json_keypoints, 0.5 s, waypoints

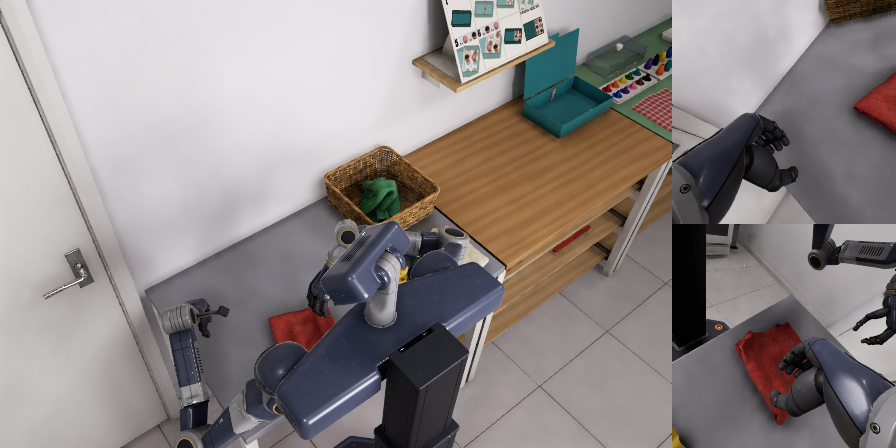R 350 -100 897, -5 -5 -100, -24 97 -3, 33, tips 15 23 124, 21 71 125, 4 71 126, -13 72 122, -28 74 109. L 493 224 917, -5 -9 -99, -88 47 0, 34, tips 15 -23 125, 21 -71 125, 4 -71 125, -12 -72 122, -28 -73 109. Base. Camera -525 524 2389, 55 -41 -73, -60 -80 0
{"right": {"points": [356.1, -94.8, 1016.3, 356.8, -126.2, 897.5, 343.8, -74.8, 895.7], "thumb": [15.2, 23.0, 124.0], "index": [20.6, 70.6, 125.4], "middle": [4.1, 71.4, 125.5], "ring": [-12.6, 71.9, 121.7], "little": [-27.7, 74.3, 109.5]}, "left": {"points": [498.5, 235.1, 1036.8, 468.9, 236.3, 917.4, 516.3, 211.2, 917.5], "thumb": [15.2, -22.6, 124.7], "index": [20.9, -71.3, 125.0], "middle": [4.2, -71.1, 125.2], "ring": [-12.5, -71.6, 121.6], "little": [-27.6, -73.4, 109.1]}, "base": [0.0, 0.0, 0.000]}

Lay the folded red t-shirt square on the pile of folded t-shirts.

{"right": {"points": [380.0, -116.0, 1016.5, 362.7, -138.1, 896.8, 381.1, -88.2, 896.8], "thumb": [15.4, 22.6, 124.1], "index": [20.5, 70.8, 125.4], "middle": [4.1, 71.4, 124.8], "ring": [-12.7, 72.3, 121.8], "little": [-27.6, 74.2, 109.4]}, "left": {"points": [487.6, 190.5, 1030.4, 459.5, 191.3, 910.6, 506.5, 165.0, 911.5], "thumb": [15.3, -22.3, 124.7], "index": [20.9, -71.4, 125.0], "middle": [4.2, -71.2, 125.2], "ring": [-12.5, -71.6, 121.5], "little": [-27.5, -73.6, 109.1]}, "base": [-0.1, -0.1, 0.000]}
